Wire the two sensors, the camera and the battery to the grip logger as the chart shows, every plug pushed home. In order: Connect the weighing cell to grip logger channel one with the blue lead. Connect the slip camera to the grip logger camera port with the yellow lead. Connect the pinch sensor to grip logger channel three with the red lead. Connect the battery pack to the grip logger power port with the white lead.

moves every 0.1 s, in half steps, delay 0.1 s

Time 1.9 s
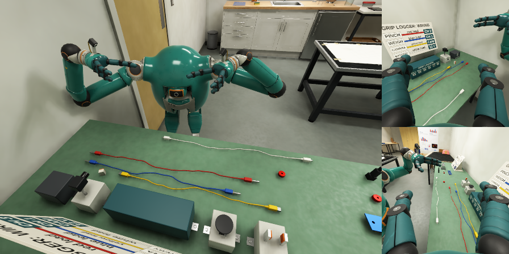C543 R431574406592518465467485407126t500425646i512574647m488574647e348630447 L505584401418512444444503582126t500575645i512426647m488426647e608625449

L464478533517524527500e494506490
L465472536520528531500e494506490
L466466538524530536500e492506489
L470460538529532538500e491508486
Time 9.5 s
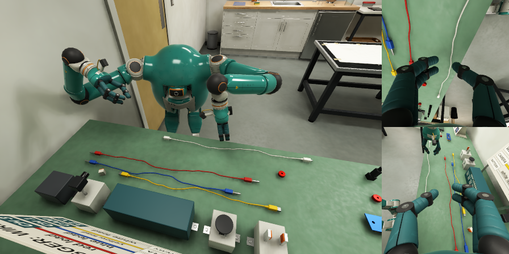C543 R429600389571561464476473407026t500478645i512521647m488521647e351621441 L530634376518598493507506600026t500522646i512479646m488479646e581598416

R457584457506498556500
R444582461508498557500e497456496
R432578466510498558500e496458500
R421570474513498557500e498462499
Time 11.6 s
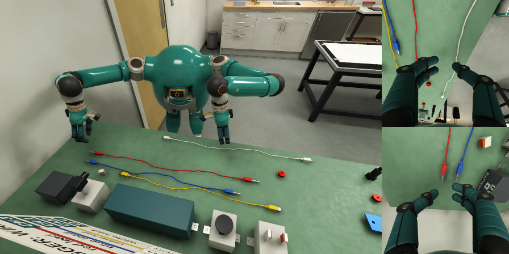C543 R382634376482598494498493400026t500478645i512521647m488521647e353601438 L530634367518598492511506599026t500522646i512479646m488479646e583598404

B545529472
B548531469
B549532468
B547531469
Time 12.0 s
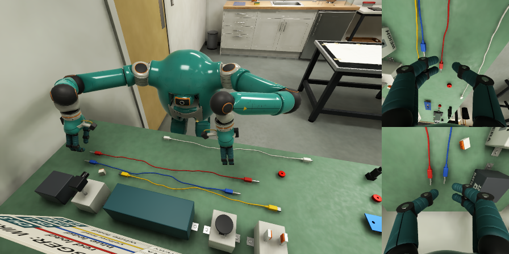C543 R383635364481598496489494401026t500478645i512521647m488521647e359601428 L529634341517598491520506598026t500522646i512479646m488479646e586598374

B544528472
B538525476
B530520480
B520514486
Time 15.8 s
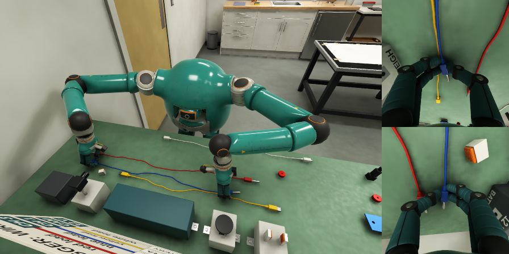C543 R385660364481598497479493402007t500486645i512509646m488511647e361602432 L527660327515598488529507596007t500510643i512484644m488486647e592601347

R500486500 L499488502
R503472499t500522489i500483492m500481491 L497474501
R503466499t500517492i500487494m500485493 L497468501t500484492i500509497m500519492
R502478501 L499478502t500486493i500507498m500517493
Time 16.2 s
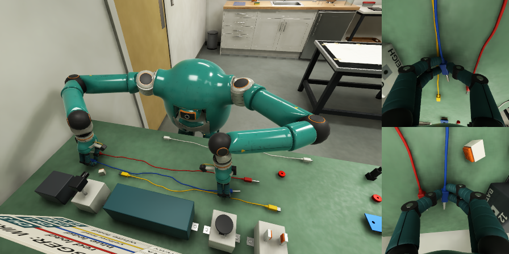C543 R386656364481598498479494402007t500486645i512509646m488511647e361601431 L527656327516598489529506596007t500510643i512485644m488486647e591600347

R500494500 L500492500
hold
hold
hold
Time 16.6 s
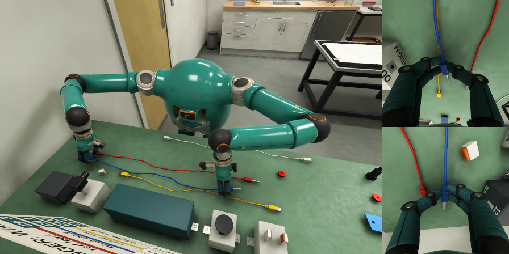C543 R386655364481598498479494402007t500486645i512509646m488512647e361601431 L527654327516598489529506595008t500510643i512485644m488486647e591599347

R506474501498490499500 L498474504497512501500
R512446502496478500500 L499448506495524502500
R520432501495472502500 L501436507490530501500
R528434499494470503500 L501436507490532501500
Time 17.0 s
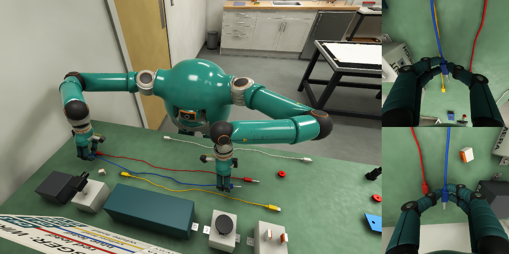C543 R388645364481598493493491401007t500486645i512509646m488512647e362597433 L527645328513598482543511590008t500510643i512485644m488486647e593595348

R533440497492468502500 L502440505488534501500
R537444495491468504500 L504444502487534500500e516470517
R542450493490470506500 L504450502488534498500e517470518
R548454492490470506500 L506456501488534498500e519478519
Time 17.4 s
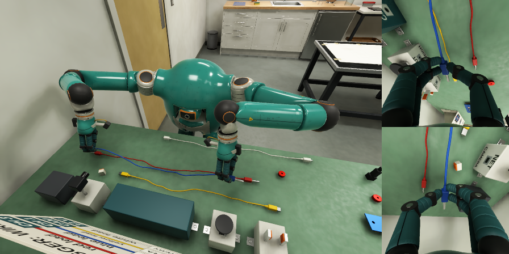C543 R396632363481596481517484403007t500486645i512509646m488512647e362595431 L527632329507595470564518574008t500510643i512485644m488486647e597589352

R551460489491470509500 L508460502488534498500
R554462488489470508500 L509462500486534497500
R556466489488470509500e513492464 L510466499486532497500
R557468487488470509500e513490464 L509470500485532499500
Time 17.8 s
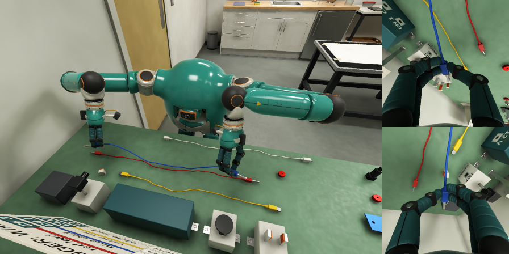C543 R408624360480593469540478411007t500486645i512509646m488512647e365594423 L529624329500591459581524553008t500510643i512485644m488486647e602586357

R560472485488470509500e514482466 L510472499485532499500
R562476486488470509500e516480466 L511476497486534497500
R562480486488470509500 L509480496485534494500
R565484485490470510500 L508484498485532494500
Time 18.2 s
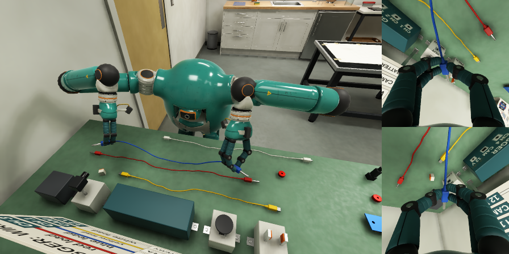C543 R422618357482588456561475425007t500486645i512509646m488512647e369590414 L531618328491586450592526528008t500510643i512485644m488486647e609585363

R569490485490470510500e530482453 L506488497487532495500
R575494488491468509500e529478459 L506492497488534496500
R576500489493468510500e536488449 L505500496489534494500
R582508487494470511500e545494438 L502508496490534493500
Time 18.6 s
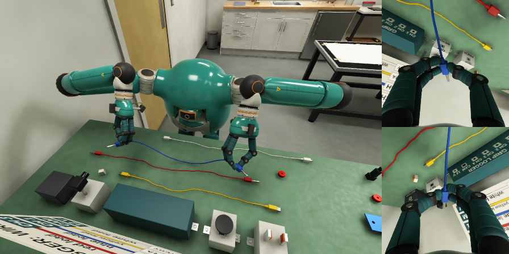C543 R438616354487584447579476443007t500486645i512509646m488512647e376587403 L532616327481581445597524501008t500510643i512485644m488486647e615585370

R586518487496470512500e551496434 L498518495493534492500
R592526490497468510500e556488442 L496526495493534492500
R592536493501470510500e561490442 L491536495494532490500
R590544494504474509500t500519491i500486494m500483493e569502439 L488546496498530487500
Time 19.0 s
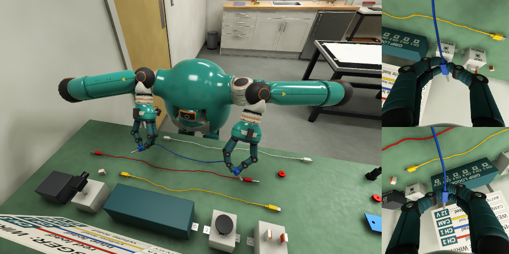C543 R458622351492582443591483463007t500486645i512509646m488512647e388585389 L531622326473580446596516475008t500510643i512485644m488486647e618586374

R588550488507476508500t500518492i500487494m500484493 L488552496504528488500
R585554482511476506500 L490552493508524489500
R580554473515478501500 L490552490513522489500
R574556463521482500500t500520490i500485493m500482492 L491556488517520489500
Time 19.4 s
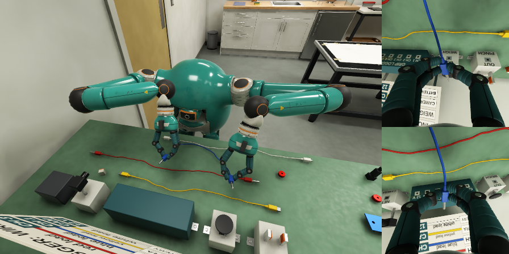C543 R477634347498586449597490478007t500486645i512509646m488512647e403591377 L528633325471585457590509458008t500510643i512485644m488486647e617590370

R569556453524486497500t500522489i500483492m500480491 L492556485522516489500
R563556443528488495500t500525487i500481491m500479490 L495556484526512489500
R552552437531492494500 L496552482531508489500
R540546438530494491500 L499548481531506489500
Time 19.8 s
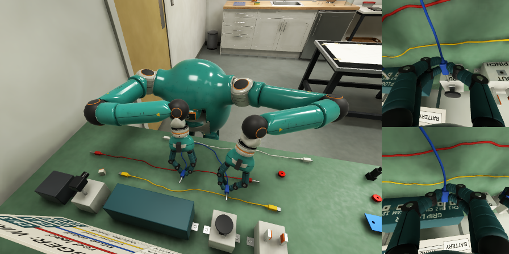C543 R491646336504595469598491485006t500486645i512509646m488511647e416599370 L527646322475594477586511451008t500510643i512485644m488486647e611595362

R528534447524496493500 L500536484524504493500e472512471
R518524462517498493500 L501524489518500496500
R509512482509500496500t500522489i500483492m500481491 L500510496
Rt500517492i500487494m500484493 L500504500503500499500
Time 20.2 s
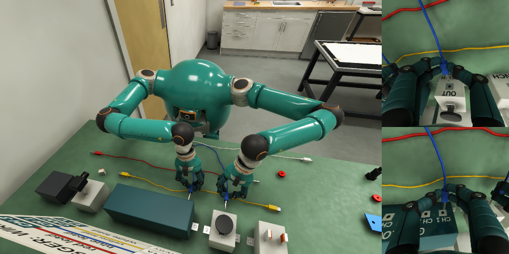C543 R495652328508598483598489485007t500486645i512509646m488511647e423604368 L527652319478597491586515451008t500510643i512485644m488486647e607597357

R498500499
R498500499
hold
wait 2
R496498495 L498498492
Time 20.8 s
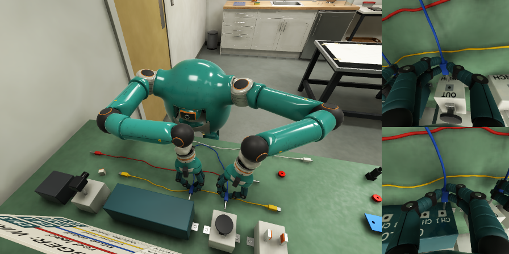C543 R495652328508598483598489485007t500486645i512509646m488511647e422604368 L527652319478597491586515451008t500510643i512485644m488486647e607598357

R491498488 L495494484
R491500484 L493494480
R493500483 L493496478
R494500481 L494498477
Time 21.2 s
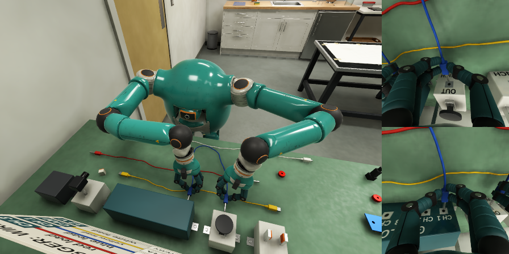C543 R494652325508598483598489485007t500486645i512509646m488511647e422604368 L526651316478597491586515451008t500510643i512485644m488486647e604598355

R493500478 L493500478
R494500477 L493500478
R494500477 L494500477
R492500473t500519491i500486494 L494500474498498499500t500485492i500509497m500518492
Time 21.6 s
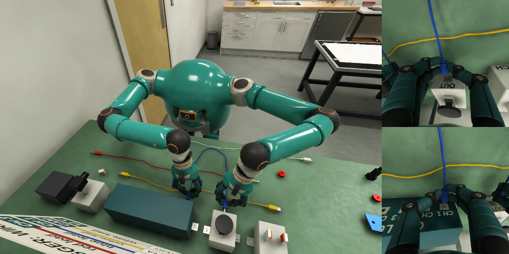C543 R493652321509598484598489485007t500486645i512509646m488511647e424605368 L525651312478597492586515451008t500510643i512485644m488486647e602599353

R492500473t500521490i500484493m500482492 L493500471t500482491i500511496m500520491
R490500467t500523487i500482491m500480490 L492500468t500480489i500513495m500522490
R489502462t500524487i500481491m500479490e507492499 L492500464t500479489i500514495m500523490
R488502467 L492500468
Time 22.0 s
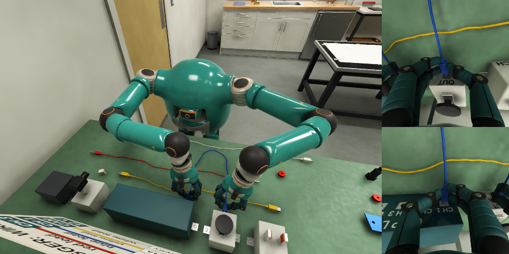C543 R492651318508598484598489485007t500486645i512509646m488511647e425604367 L524651308479597492586514452007t500510643i512485644m488486647e599600351

hold
hold
R494500481 L495500484
R496500491 L498500492
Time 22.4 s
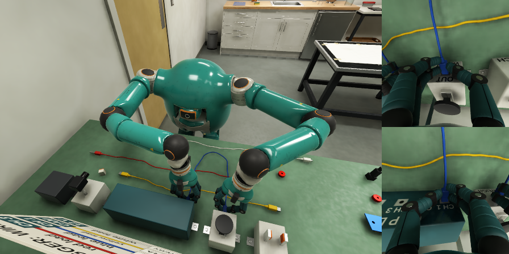C543 R492652317509598485598489486006t500487645i512509646m488511647e425604367 L524651307479598492586514452007t500509643i512485645m488486647e598600351

R498500499 L500500500
R498500499 L499500502
hold
Lt500479488m500524489
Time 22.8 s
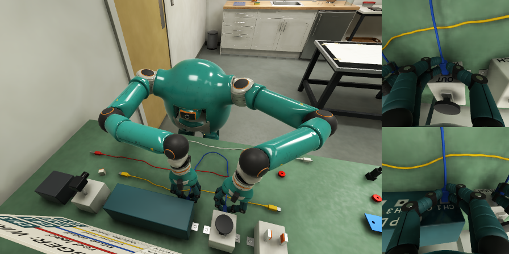C543 R491652317508598484598489485006t500487645i512509646m488512647e424604367 L524651307479597491586514452007t500509644i512485645m488486647e600600351

hold
Lt500484492i500510497m500520492
Lt500486493i500508497m500518492
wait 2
Rt500521489i500484492m500481491 L499500497t500487494i500507497m500516493
R497500496t500510495i500495497m500492496 Lt500497498i500502499m500507496
R497498496t500496500i500507500m500505499 L499498497t500508501i500496501m500497498
R498494499497502501500t500491501i500511501m500509500 L500496500t500512502i500494502m500494499
R500482504488508501500t500491501i500512501m500509500 L502484505491494504500t500512502i500494502m500493500
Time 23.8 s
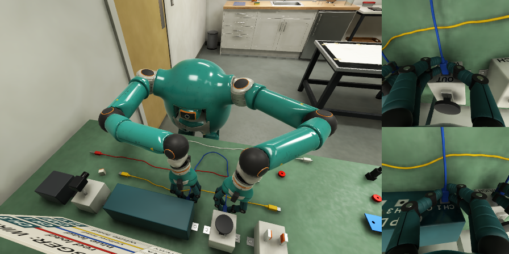C543 R491651317508598483598489485012t500485644i512513646m488515646e424603368 L524651307479597491586514452013t500514644i512483645m488484646e599600351

R500472513480512503500 L505474512480488507500t500507501
R495466522475516505500t500498500i500503500m500502500 L512468516476482507500t500502500i500499500m500498500
R487466525473520504500 L517468516476476510500
R480470525477524501500i500499500 L519472515480474512500
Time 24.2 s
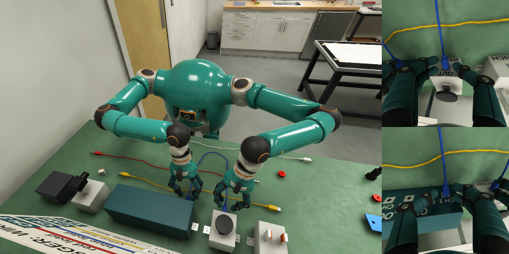C543 R490645320504594467597488477027t500477645i512522647m488522647e419599369 L525645309476594474591512459027t500523646i512479647m488479646e607596358

R471474528479526500500 L521476516482472513500
R466480529480528499500 L525480516484470512500
R462484532483528498500 L530484516487470511500
R457490534487530495500e467488514 L531488514491468513500
